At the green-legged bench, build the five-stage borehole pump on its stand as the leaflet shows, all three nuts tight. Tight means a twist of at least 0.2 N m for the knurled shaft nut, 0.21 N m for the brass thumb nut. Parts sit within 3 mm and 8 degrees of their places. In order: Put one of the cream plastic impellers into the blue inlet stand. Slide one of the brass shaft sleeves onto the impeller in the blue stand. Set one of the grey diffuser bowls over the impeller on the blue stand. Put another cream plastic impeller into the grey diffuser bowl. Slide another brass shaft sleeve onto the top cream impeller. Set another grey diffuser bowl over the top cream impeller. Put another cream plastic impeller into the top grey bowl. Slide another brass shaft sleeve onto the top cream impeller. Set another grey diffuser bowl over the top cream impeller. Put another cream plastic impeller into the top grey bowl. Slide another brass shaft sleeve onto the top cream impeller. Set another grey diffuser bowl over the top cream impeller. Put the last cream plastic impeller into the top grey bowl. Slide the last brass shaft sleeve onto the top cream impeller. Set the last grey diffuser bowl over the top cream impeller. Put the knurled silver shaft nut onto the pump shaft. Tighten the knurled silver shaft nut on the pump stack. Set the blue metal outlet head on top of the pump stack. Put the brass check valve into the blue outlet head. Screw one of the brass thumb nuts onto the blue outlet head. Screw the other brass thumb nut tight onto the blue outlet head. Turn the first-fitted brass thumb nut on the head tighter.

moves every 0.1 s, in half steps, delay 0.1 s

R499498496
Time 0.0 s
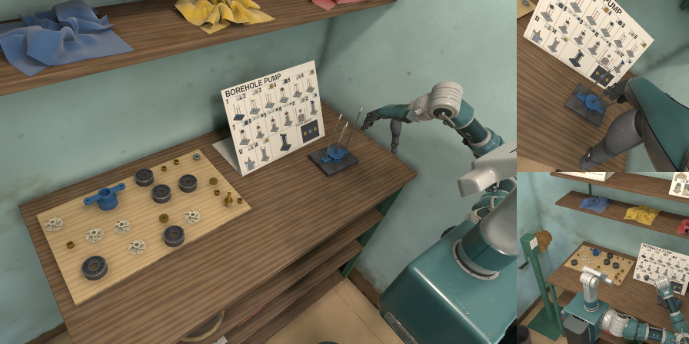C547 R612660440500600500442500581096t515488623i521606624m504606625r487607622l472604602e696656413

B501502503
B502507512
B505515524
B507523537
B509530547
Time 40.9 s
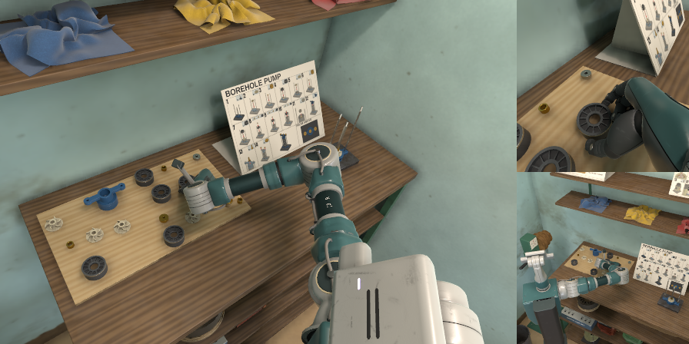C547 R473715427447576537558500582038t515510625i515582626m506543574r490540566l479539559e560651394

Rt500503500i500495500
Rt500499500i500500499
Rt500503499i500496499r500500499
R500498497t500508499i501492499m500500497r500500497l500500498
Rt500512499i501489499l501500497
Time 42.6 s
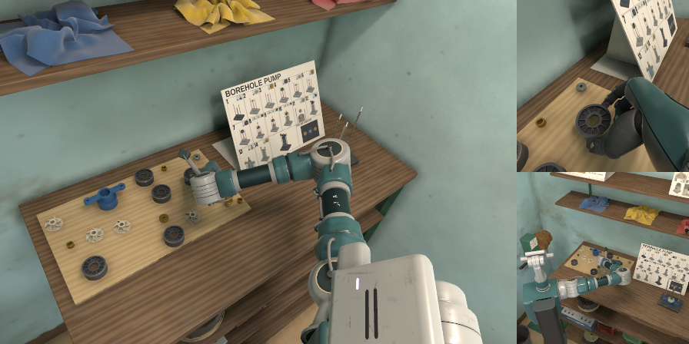C547 R480706430448577538560500580033t515513624i515578625m506544564r490541557l478541551e568646394

R592446532500508500500e582460480
R592448532500506500500r500501499e584464474
R592448532500508500500
R593446534500508500500
R592446532500508500500
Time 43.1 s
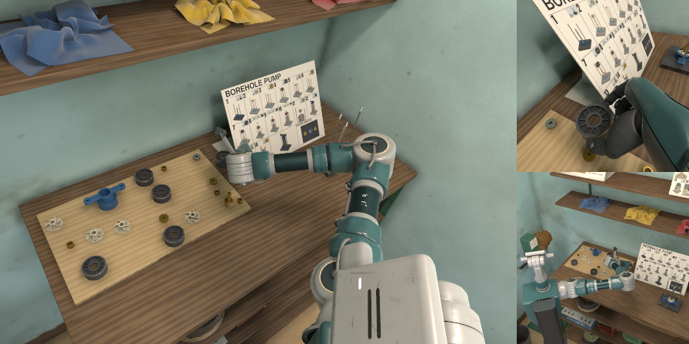C547 R504693439451577541565501576033t515513624i515578625m506545563r490542556l478542551e589635388

R593446534500508500500
R593446534502508499500e563472457
R593446534502508499500e563478454
R592448532500508500500e556480455
R591448533500508500500e550482456
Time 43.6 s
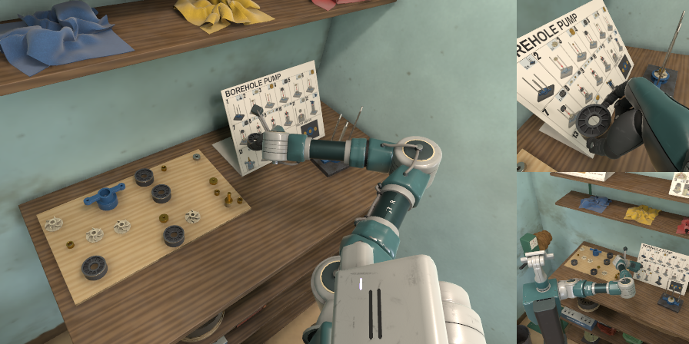C547 R527680448454577545570500571033t515513624i515578625m506545563r490543556l478542551e606627377

R591448533500508500500
R591448533500508500500
R592448532500508500500
R592446532502508499500
R591446533502508499500e525490467
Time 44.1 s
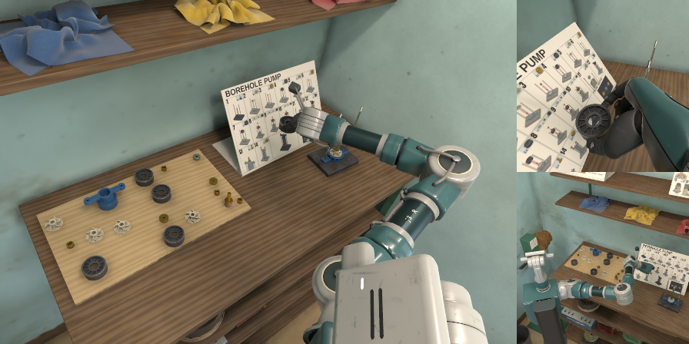C547 R551667457457577548575501566033t515513624i515578625m506545563r490543556l478542551e618621365

R589450532500508500500e522496472
R591456533500508500500e516498478
R593464534502506499500e514500482
R595476535502506499500e512506486
R593490534500506500500e508510494
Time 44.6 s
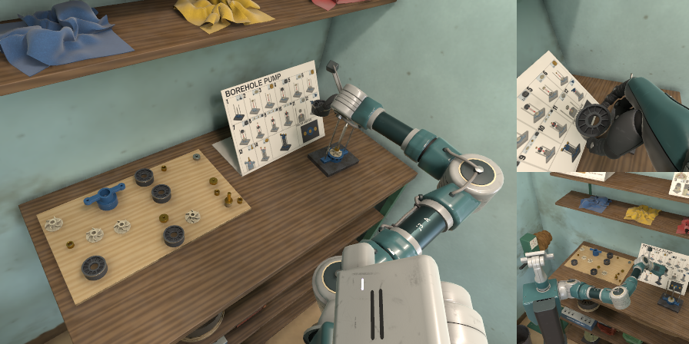C547 R576655466460577550579500562033t515513624i515578625m506545563r490543556l478542551e623619358

R591500533500508500500e506514498
R584506531e504518502
R568508525502504499500
R546506516
R522502506
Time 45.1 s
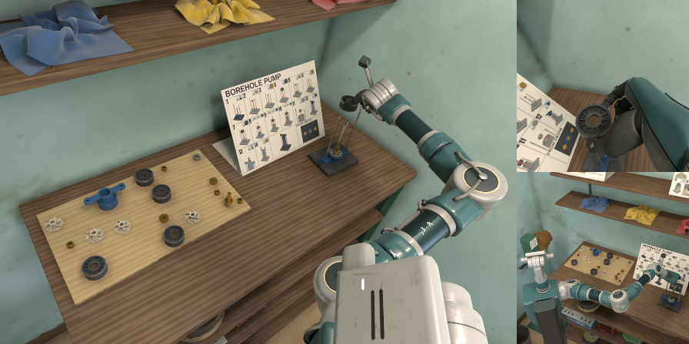C547 R598656475462577552582501558033t515513624i515578625m506545563r490543556l478542551e625622356

R504500499500502500500
R498500497
hold
R498502497
R498516497
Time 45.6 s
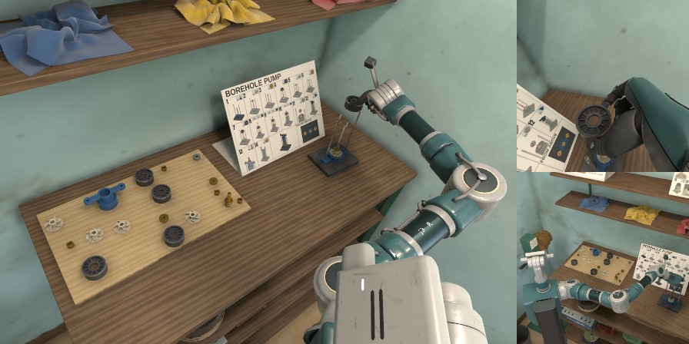C547 R602656476463577553582501557033t515513624i515578625m506545563r490543556l478542551e626623356

R498536497503502500500
R499556498
R499566498
R496560498e501532512
R496546498
